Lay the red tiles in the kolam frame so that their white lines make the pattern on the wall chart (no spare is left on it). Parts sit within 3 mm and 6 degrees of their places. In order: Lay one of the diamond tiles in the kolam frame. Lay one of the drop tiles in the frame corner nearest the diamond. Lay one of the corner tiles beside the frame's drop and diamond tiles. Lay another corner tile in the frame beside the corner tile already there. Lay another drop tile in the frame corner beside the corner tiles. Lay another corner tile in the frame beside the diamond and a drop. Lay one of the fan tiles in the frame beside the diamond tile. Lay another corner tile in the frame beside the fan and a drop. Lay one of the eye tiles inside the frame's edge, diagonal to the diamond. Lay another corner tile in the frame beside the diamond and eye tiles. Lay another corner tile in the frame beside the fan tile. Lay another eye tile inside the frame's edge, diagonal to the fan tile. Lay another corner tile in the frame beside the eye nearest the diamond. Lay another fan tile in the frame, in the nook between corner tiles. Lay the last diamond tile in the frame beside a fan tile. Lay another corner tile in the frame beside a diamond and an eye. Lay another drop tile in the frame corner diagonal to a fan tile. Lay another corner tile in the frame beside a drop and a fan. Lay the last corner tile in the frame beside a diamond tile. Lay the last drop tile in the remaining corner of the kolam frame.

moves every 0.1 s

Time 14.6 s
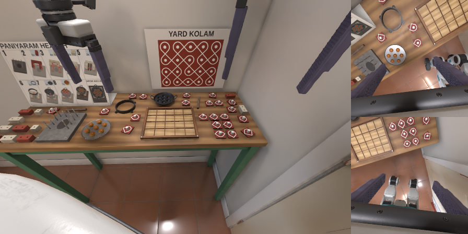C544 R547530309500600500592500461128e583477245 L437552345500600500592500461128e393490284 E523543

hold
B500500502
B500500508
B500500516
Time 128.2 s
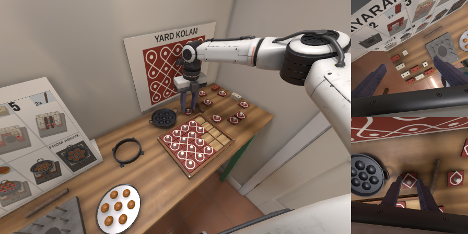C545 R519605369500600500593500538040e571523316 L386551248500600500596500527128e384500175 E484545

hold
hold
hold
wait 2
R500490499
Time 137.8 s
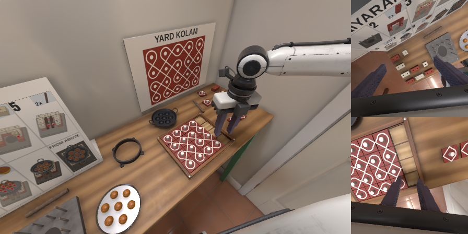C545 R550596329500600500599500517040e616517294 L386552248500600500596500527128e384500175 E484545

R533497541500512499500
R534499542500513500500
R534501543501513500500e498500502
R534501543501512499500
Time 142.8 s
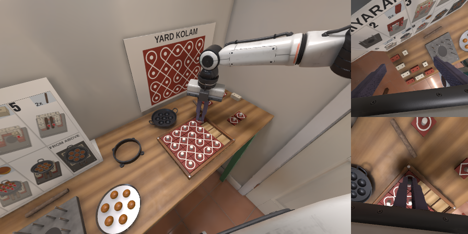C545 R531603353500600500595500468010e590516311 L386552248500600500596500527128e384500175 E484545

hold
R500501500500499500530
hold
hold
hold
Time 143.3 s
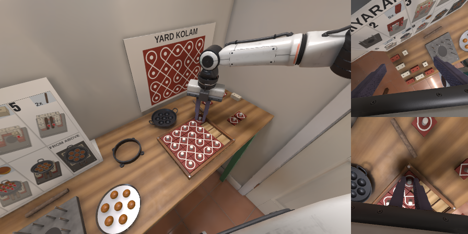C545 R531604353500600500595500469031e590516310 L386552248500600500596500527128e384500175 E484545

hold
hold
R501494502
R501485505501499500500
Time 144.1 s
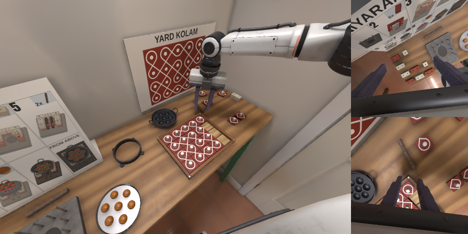C545 R534596365501600505598500480040e588515311 L386552248500600500596500527128e384500175 E484545

R509498551507486498500e482505506
R510499552508485499500e483507506
R510500552508485500500
R510502553508486500500
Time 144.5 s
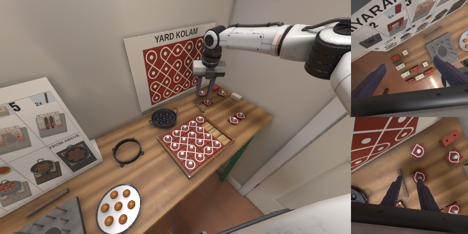C545 R538595387500599515600500502040e579519314 L386552248500600500596500527128e384500175 E484545

R509507549508487500500
R508512542507488501500
R506516530506491501500
R503519516504495500500
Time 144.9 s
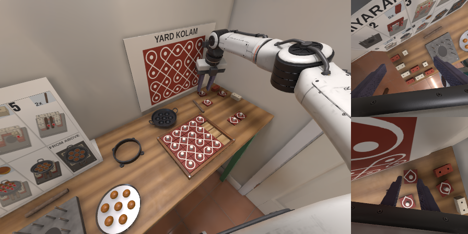C545 R541599403495597522598501518040e568529317 L386552248500600500596500527128e384500175 E484545

R501515507
R500507503502499500500
hold
hold
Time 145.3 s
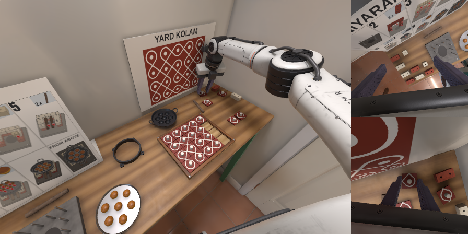C545 R542604406494597525598500522040e567531317 L386552248500600500596500527128e384500175 E484545

hold
R500502500500501500460
R500504500
R500504500
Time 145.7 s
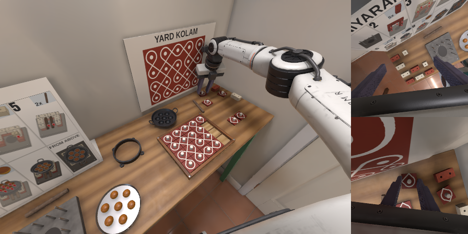C545 R542604406494597526598500521040e567532317 L386552248500600500596500527128e384500175 E484545

hold
hold
hold
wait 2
R500490498500498500500
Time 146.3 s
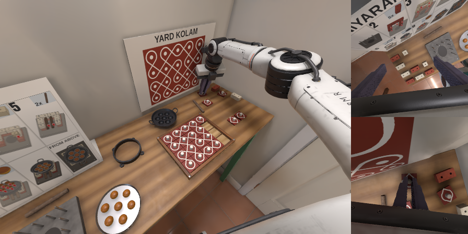C545 R542605406494597526598500521010e567532317 L386552248500600500596500527128e384500175 E484545

R499480495500497500500
R499475485500496500500e525476497
R499477474500496500500
R498483463499496500500
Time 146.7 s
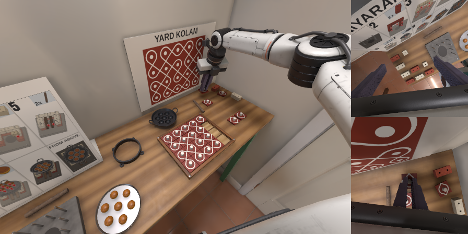C545 R541595400494596526597499526010e578522315 L386551248500600500596500527128e384500175 E484545

R497490454499495500500
R497496450499495500500
R497499450498495501500
R497500450498495500500e529492484
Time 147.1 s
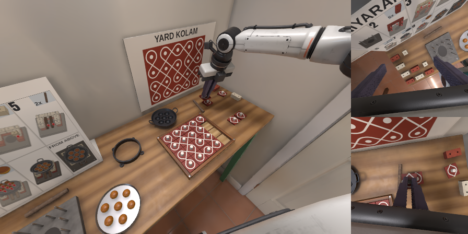C545 R540592379492596525594500533010e596517308 L386551248500600500596500527128e384500175 E484545

R497500450499496500500e526492484
R497501450499496500500e524496484
R497502451499495500500e522500485
R498506455499495500500e518501487
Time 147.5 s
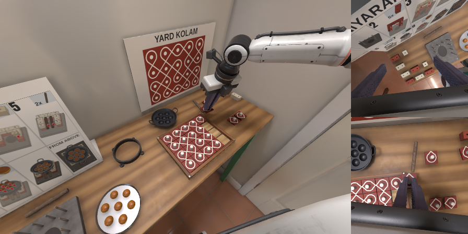C545 R539593357490596525592499539010e607515301 L386552248500600500596500527128e384500175 E484545

R498509461499495500500
R498512472499496500500
R499514484499497500500
R499511493
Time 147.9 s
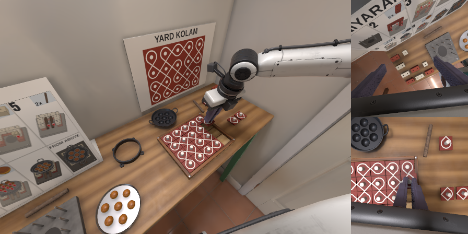C545 R538597345489596524590500544010e612517298 L386552248500600500596500527128e384500175 E484545

hold
hold
R500500500
hold
R500504500500502500500
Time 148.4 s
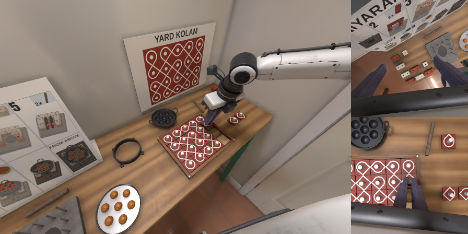C545 R538599344488597523589500545010e612517298 L386552248500600500596500527128e384500175 E484545

R500508500500503500500
R500509500500503500500
R500507500
R500504500
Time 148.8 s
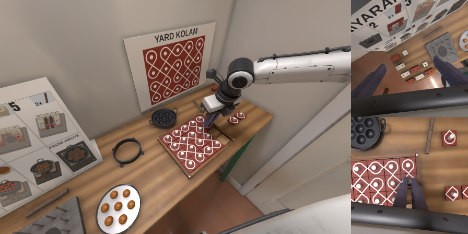C545 R538602344489597523591500542010e611518299 L386552248500600500596500527128e384500175 E484545

hold
hold
R500501500500500500530
hold
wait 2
